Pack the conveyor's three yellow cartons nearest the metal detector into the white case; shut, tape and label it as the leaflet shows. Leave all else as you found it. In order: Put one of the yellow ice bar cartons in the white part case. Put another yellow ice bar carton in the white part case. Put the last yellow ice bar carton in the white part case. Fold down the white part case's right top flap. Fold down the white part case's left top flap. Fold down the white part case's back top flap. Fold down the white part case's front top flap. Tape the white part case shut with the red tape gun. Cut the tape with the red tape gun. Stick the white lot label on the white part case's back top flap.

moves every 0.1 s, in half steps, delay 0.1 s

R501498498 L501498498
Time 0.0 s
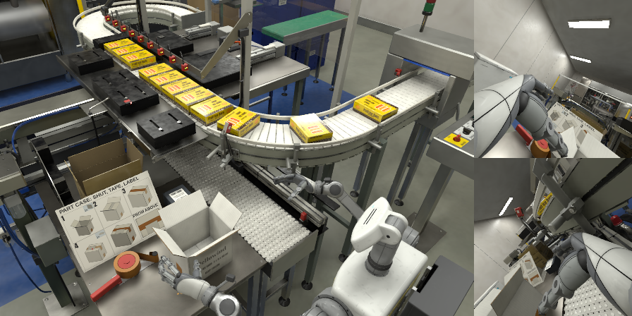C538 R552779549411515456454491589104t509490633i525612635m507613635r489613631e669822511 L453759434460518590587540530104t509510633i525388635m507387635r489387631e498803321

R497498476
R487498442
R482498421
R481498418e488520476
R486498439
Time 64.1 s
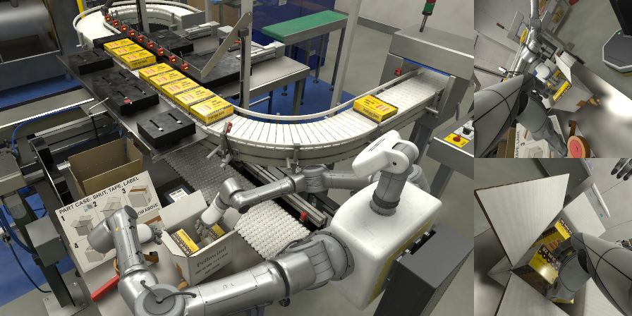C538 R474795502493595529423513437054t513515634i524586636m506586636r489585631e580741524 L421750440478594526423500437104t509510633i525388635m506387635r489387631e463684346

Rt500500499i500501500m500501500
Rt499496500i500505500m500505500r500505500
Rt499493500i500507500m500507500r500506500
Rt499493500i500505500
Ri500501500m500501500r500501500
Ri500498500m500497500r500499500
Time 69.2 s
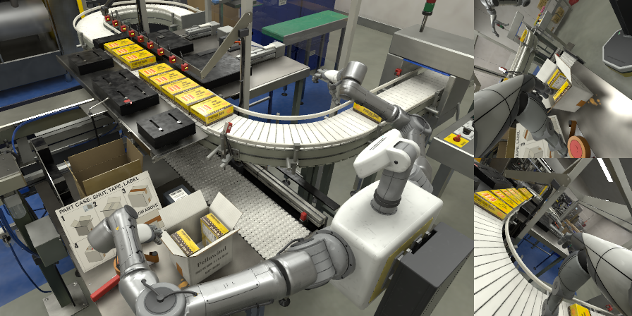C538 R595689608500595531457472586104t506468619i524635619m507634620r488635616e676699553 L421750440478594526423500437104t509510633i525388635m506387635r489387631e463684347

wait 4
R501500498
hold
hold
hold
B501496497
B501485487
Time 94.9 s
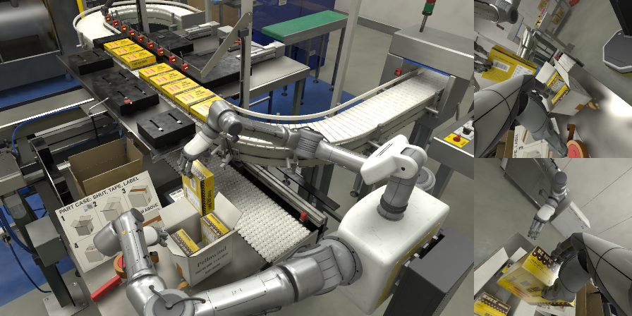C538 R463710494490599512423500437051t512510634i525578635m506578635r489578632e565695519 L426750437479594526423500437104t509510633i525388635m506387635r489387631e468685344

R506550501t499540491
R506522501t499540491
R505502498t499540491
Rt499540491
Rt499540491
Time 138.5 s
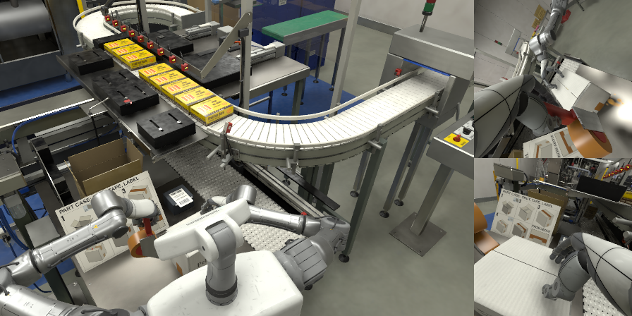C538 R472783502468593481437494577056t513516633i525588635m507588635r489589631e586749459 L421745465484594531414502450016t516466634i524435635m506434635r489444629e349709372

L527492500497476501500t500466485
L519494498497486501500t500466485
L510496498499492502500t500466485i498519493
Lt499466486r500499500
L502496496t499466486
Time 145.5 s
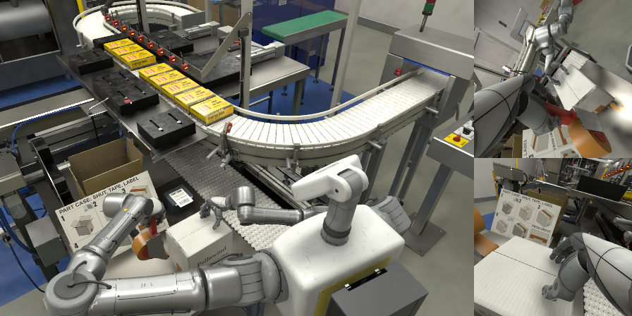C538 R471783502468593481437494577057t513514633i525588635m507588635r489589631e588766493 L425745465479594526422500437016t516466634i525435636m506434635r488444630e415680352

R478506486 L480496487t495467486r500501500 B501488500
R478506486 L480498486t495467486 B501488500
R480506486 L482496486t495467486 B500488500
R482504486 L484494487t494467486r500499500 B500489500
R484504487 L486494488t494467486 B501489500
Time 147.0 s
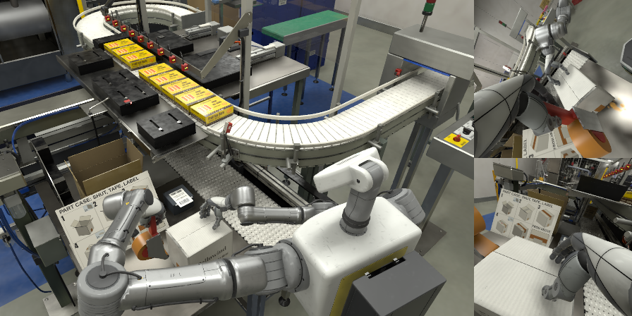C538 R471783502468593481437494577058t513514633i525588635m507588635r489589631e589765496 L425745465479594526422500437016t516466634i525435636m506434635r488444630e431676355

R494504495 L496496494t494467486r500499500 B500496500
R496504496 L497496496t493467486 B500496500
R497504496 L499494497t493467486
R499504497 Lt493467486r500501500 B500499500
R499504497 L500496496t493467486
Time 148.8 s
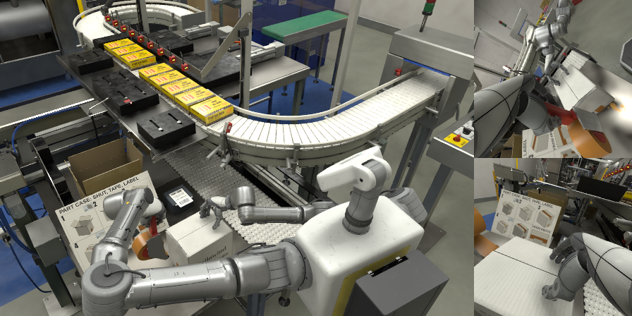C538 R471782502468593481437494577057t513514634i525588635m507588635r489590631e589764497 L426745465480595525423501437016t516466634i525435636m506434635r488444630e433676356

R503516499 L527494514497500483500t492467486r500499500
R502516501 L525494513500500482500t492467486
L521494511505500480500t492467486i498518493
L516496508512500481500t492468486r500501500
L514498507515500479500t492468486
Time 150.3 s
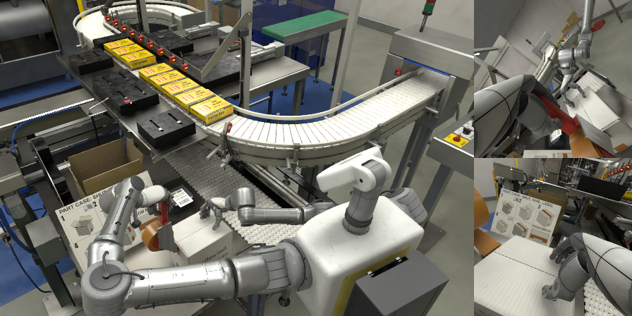C538 R471784502468593481437494577057t513515633i525588635m507588635r489589631e589765497 L436734472505595532425525438017t515470634i525437635m506436635r488441630e432679358

L561496547486500520500t493463486
L565498549485500521500t493463486e483518565
L567496550485500521500t493463486r500502499e483520577
L564496550486500520500t493463486e486522585
L563496548488500519500t493463486e491518585
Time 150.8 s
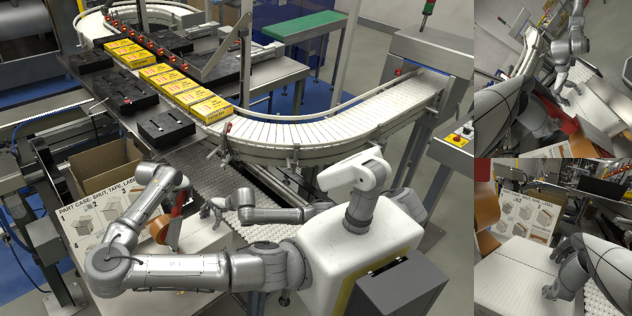C538 R471784502468593481437494577057t513515633i525588635m507588635r489589631e589765497 L450734483483598514423495437017t515470634i525437635m506436635r489441630e427683373

L557494542490500515500t493463486
L553490538495500511500t493463485m500508496r500502499
L549492536496500507500t493463485
L547496535497500505500t493463485
L545500534t493463485
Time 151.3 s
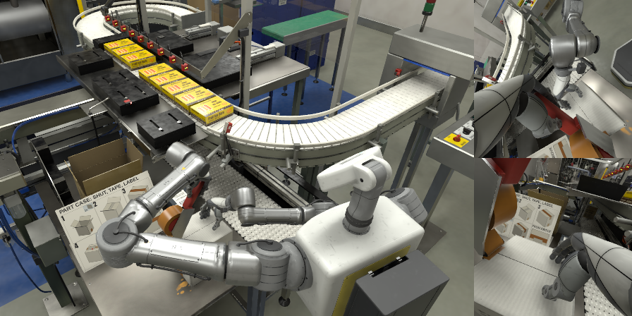C538 R471784502468593481437494577057t513515633i525588635m507588635r489589631e589765497 L462734493468595502425475438018t515470634i525437635m506436635r488440629e426686396

L545502534503502499500t493463486
L543506531501500498500t493464486
L540508532501500498500t493464485
L538506531503500499500t493464486
L536506527503500499500t493464486
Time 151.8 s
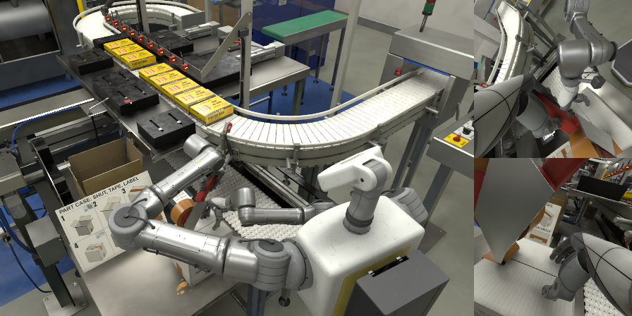C538 R471784502468593482437493577057t513515634i525588635m507588635r489589631e589765496 L472734501465594499426471439017t515469634i526437635m507435635r488440629e429688411

L525506517t493464486
L512504508504500497500t493464486
Lt493464486
Lt493464486
Lt493464486
Lt493464486
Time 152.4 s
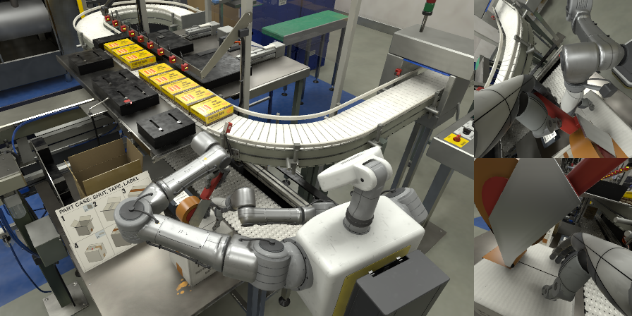C538 R471784502468593482437493577057t513515634i525588635m507588635r489589631e589765496 L476734504463593499426470440017t515469634i526437635m507435635r488440629e431689418

R504502500 Lt493464486
R516486508 Lt493464486
R530472520e525478540 L506502501t493464486
R555468528t500499500m500501500e550474557 L520504510504500497500t493464486
R578478533e567494541 L533506519503500499500t493464486
R592486535e578514519 L538506522501500498500t493464486
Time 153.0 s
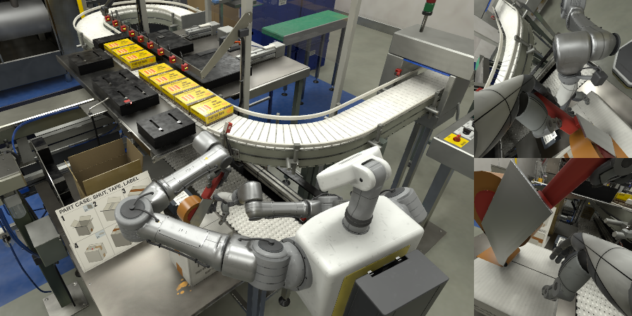C538 R480779506468593481437494577058t513514634i525588635m507588635r489589632e595762503 L478735506463593498426470440017t515469634i526437635m507435635r488439629e431689419

R595492535502498501500e583514513 L538504522501500498500t493464486
R588500525506496501500e586512512 L537506521t493464486
R580508514510494503500e585512505 L538506522503500499500t493465486m500509495
R574516504513492505500e587514497 L540508527502500501500t493464486
R569524497517490506500 L545512534499500502500t493464486
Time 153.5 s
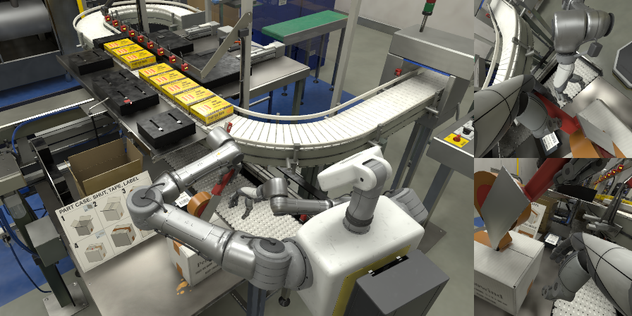C538 R503779513466593486435488575058t513514634i525588635m507589635r489589632e618766507 L488735512461592496427466441017t515469634i526437635m507435635r488440629e436690430

R565530491521488508500 L547512535498498504500t493464486
R562536484523486512500 L547512535498500504500t493464486m499509496
R558540478525484513500 L547512535499500502500t493465486
R554542473528482512500 L547510535501500503500t493465486
R553544471528482512500 L545510534501500503500t494465486
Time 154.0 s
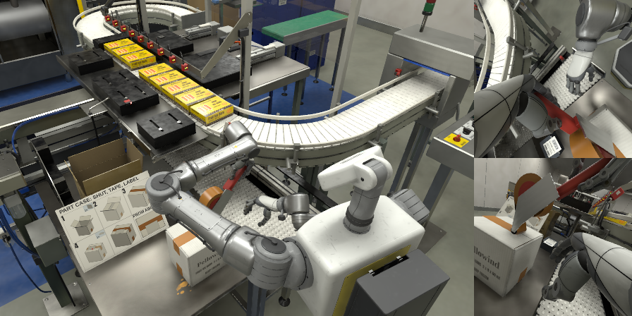C538 R519788510458591501428466561058t513514634i525588635m507589635r489589632e642772499 L500738522455589491429459442017t515469634i526437635m507435635r488439629e446690446

R553544471528484512500 L545510534501500503500t494464486
R553546471529484513500 L545512534499500502500t494464485
R550546472527484514500 L542510532497500505500t494465486e545498543
R546542476523484512500 L532510521492500512500t494465486e550490543
R538536479521486508500 L524510510486500518500t494464486i497514494e554490543
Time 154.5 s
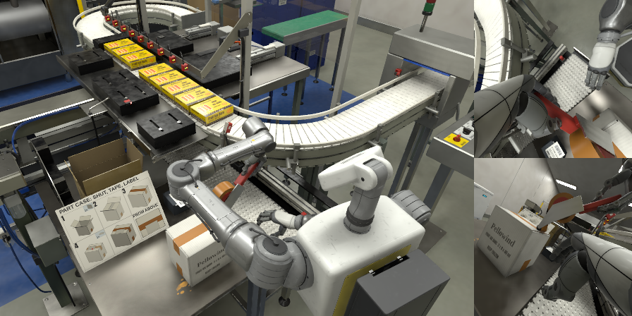C538 R533799504447583517426445539059t513514634i525588635m507589635r489589632e663777480 L511741531449585486433450445017t515469633i526436636m507435635r488440629e459690460

R526526484515492505500 L518508505484500523500t494465486i497515494m499510495e556488540
R514516489509496505500 L517504502483500525500t493467486i497517493m499511494e562484541
R508508493505496503500 L517506502480500526500t493467487i497518493m499512495r500499501
L519506503479500528500t493467486r500499501
L519506503479502528500t493466486
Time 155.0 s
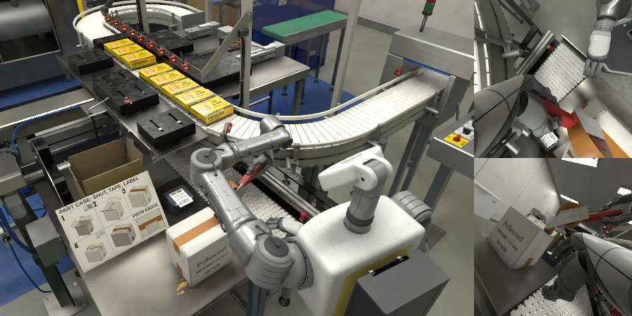C538 R538804501442579522426438527059t513514634i525588635m507589635r489589632e670779467 L515743532432567472447428456016t516468634i525436635m506435634r489442629e475686471

L519504503481502524500t493466486m500510496r500501500e576486532
L520504505487500516500t493466485e566482525
L520502510495500509500t493466485e552488517
L519504512t493466485r500501500e540500514
L517508511t493465486m500509497
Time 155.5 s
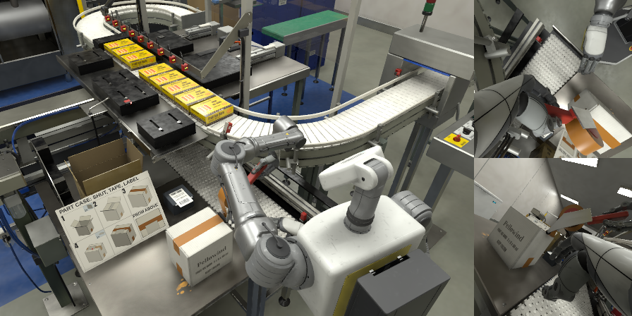C538 R538804501442579522426438527059t513514634i525588635m507589635r489589632e671779467 L520745535423553465458416466016t516468634i524436635m507435634r489443629e492683479

L516516508t493465485
L511520505t493465485r500501500
L506520501t493465485
L501516498498500504500t493465485
L498510495497500505500t493465485
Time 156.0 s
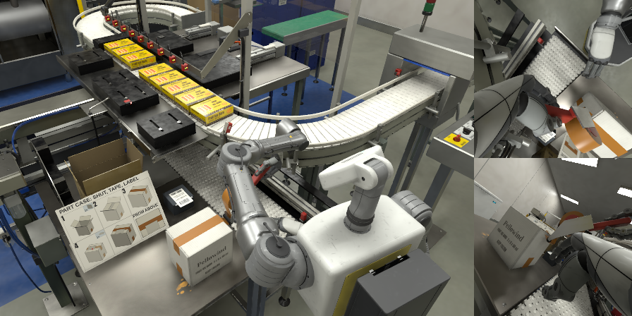C538 R538804501442579521426438527059t513514634i525588635m507589635r489589632e670779467 L523750537423553465458416465016t515468634i524436635m507435634r489444629e497686480

Lt493465485m499508497
L500498496t493465485
L499496497498500504500t493465485
Lt493465485
Lt493465485
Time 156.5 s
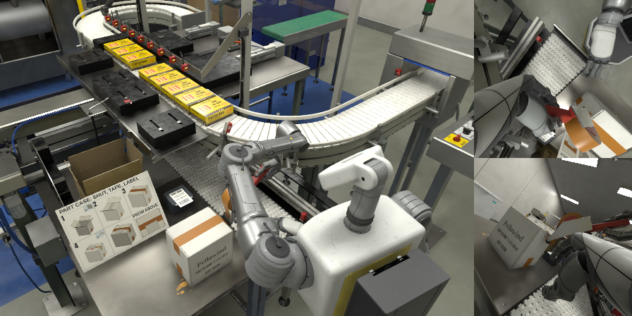C538 R538804501442579521426438527059t513514634i525588635m507589635r489589632e670779467 L523751537422552464459415466016t515468634i524436635m506435634r489444629e498687481

Lt493465485
Lt493465485
R497498496 Lt493465485
L498498495t493465485
Lt493465485m500508498
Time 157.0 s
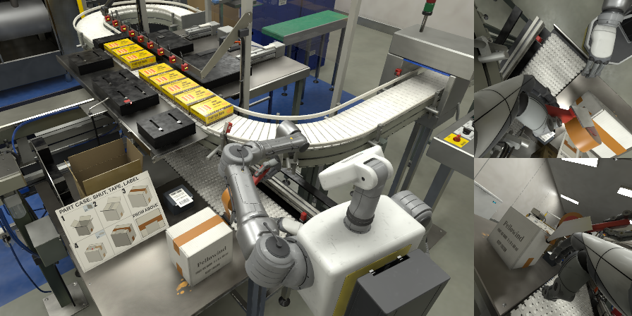C538 R538804501442579521426438527059t513514634i525588635m507589635r489589632e670779467 L523751537422552465459415466016t515468634i524436635m506435634r489444629e498687481

Lt493465485
Lt493465485
Lt493465485
L496498498495500506500t493465484
L490500502489500512500t493465484
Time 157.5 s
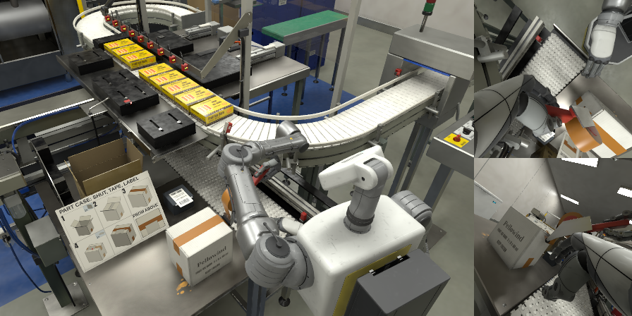C538 R538804501442579521426438527059t513514634i525588635m507589635r489589632e670779467 L523751537422551464459415466016t516468634i524436635m507435634r489444629e498687481

L490502502486500518500t493465485
L493504501486500518500t493465485
L496504498487502516500t493465485
L496502496489502517500t493465485e542506506
Re499500506 L495504493490500515500t493465485e542500506
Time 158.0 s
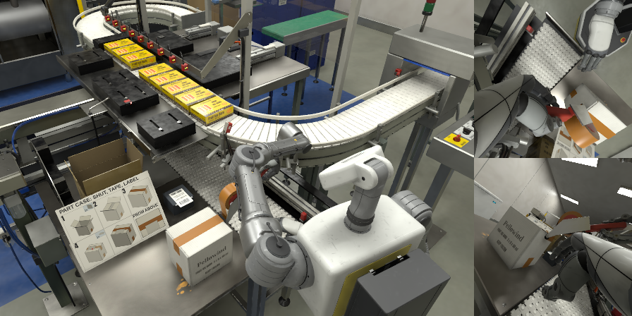C538 R538804501442579521426438527059t513514634i525588635m507589635r489589632e670779467 L521753538417538460470408476017t516468634i524435635m507435634r489444629e507691483

L496510491492500512500t493466485i498519493e539506502
L495518493493500510500t492466485i498520493e530516502
L494522495t492466485e527520500
L493526492494500508500t492467486
L494526490t492467485
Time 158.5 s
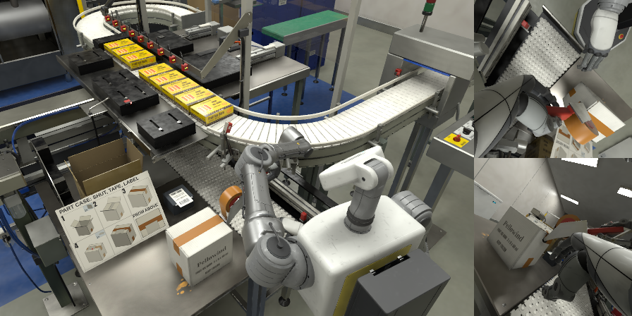C538 R538804501442579521426438527059t513514634i525588635m507589635r489589632e670780468 L521757538415534459473406478017t516467634i525433636m507433635r489444629e513691484

L493526492t492467485
L493526492494500508500t492467485
L485508486498500504500t492467485
L471480474507500495500t492467486
L459460466513500487500t492467486
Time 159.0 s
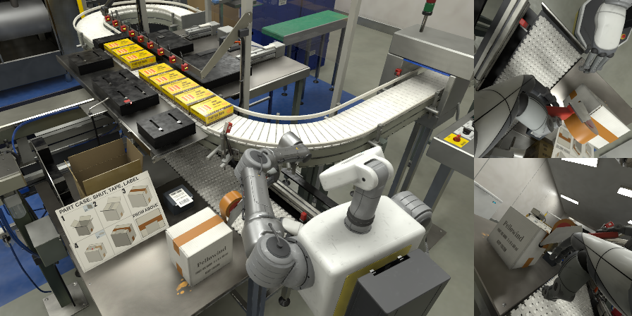C538 R538804501442579521426438527059t513514634i525588635m507589635r489589632e670780468 L520762537416536460471407477018t516467633i525433636m507433635r489444629e512695483

L455456461514500482500t492467486
L458460463513498484500t492467486i498521492
L462466465512498486500t492467486
L465472467508498488500t492467486
L466476469507498490500t492467486i496520493
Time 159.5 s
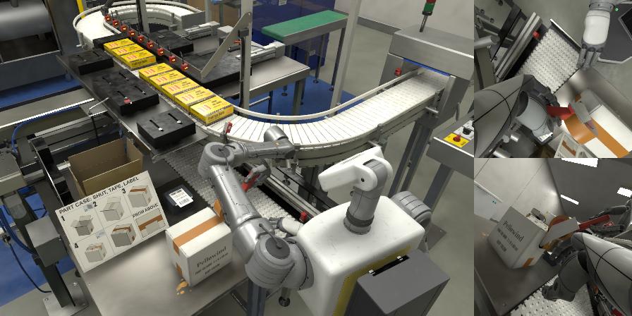C538 R538804501442579521426438527059t513514634i525588635m507589635r489589632e670780468 L511753530425559469454420462017t516467633i526433636m507433635r489444629e483683475

L470482476504498493500t492467486i496519493
L476490481501498498500t492467486
L485498486497500501500t492467486i497520493
L490500488t492467486
L491502491t492467486
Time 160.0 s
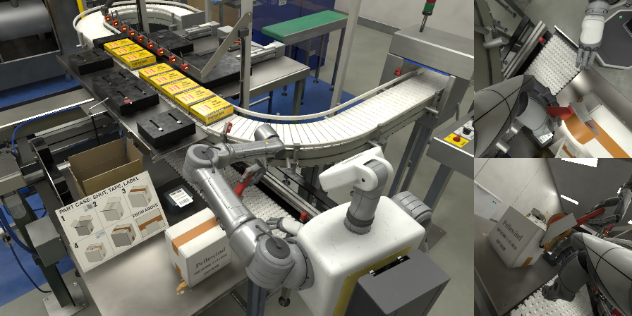C538 R538804501442579521426438527059t513514634i525588635m507589635r489589632e670780468 L507750527431566472447427457017t516467633i525433636m507433635r489444629e471680468

Lt492467486i498521492
Lt492467486
Lt492467486
Lt492467486i496520493
Lt492467486i496519493
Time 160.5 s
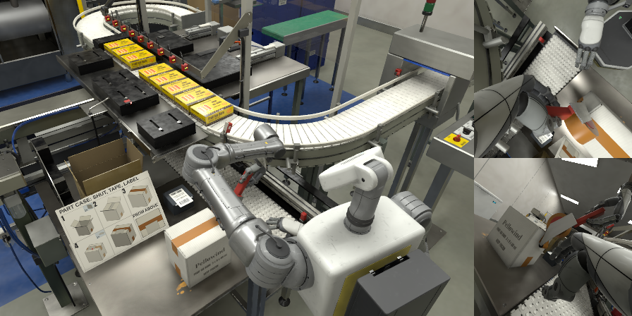C538 R538804501442579521426438527059t513514634i525588635m507589635r489589632e670780468 L507750527431566472447427457017t516467633i527433636m507433635r489444629e470680468

L504492493503500499500t492467486
L524476497511502488500t492467486i497520492
L524450492516502481500t492467486i497520493
L503426481516502481500t492467486
L475410469515500483500t492467486
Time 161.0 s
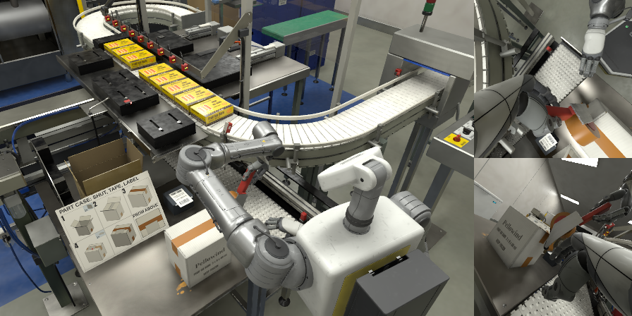C538 R538804501442579521426438527059t513514634i525588635m507589635r489589632e670780468 L511744526439576479439438451017t516467633i526434636m507433635r489444629e466678465

L456404462514500482500t492467486
L446408457514500482500t492467486
L435418451513500484500t492467486
L423434445510498485500t492467486
L407454440510498485500t492467486
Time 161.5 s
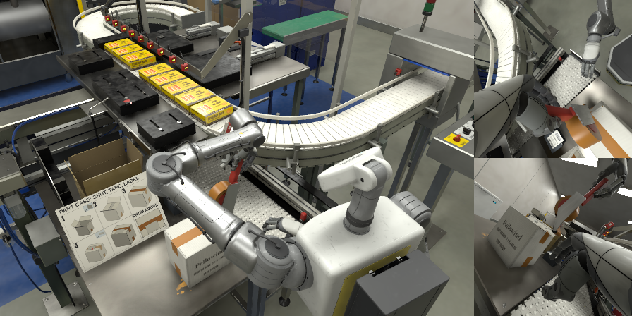C538 R538804501442579521426438527059t513514634i525588635m507589635r489589632e671780468 L498722516452588492430456444017t516467633i526434636m507433635r489444629e448670444

L395472433510500485500t492467486
L384484428509500487500t492467486e437512363
R503476495 L379492425509500487500t492467486m499511495e451508358
R507434490 L378494427509498487500t492467486e465508361
R511404488 L380494428509498487500t492467486e479506368
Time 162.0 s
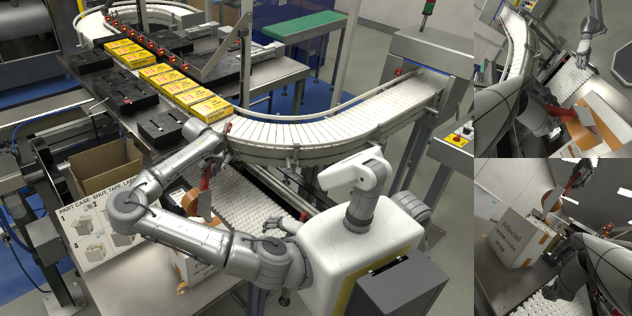C538 R538800500442579521426439527059t513514634i525588635m507589635r489589632e671779469 L468717498466594502424474440017t516467633i526434636m507433635r489444629e431671409

R511396488 L381492429510500489500t492467486e492498375
R511402488 L385494430510502489500t492467486e502494391
R510412489 L389498435508504488500t492467486
R509434491e497474546 L406502448507508490500t492468486
R506456496e495480531 L430506466506514492500t493468486
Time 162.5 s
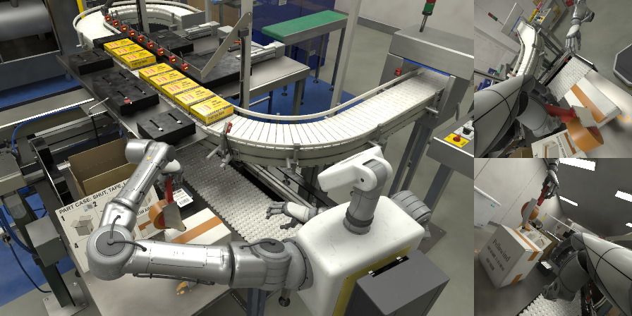C538 R540775497442579522426438527059t513514634i525588635m507589635r489589632e674769485 L437718480478597512421489440017t516467633i526434636m507433635r489444629e429671377

R504474497e495490518 L455508482504514496500t493468486
R504488497e498496508 L474506489503510499500t492468487
R504494497e498498504 L488500492502506501500t492468487
Re498498504 L496496494t492468487
R503498499 L500496496500502500500t492468487
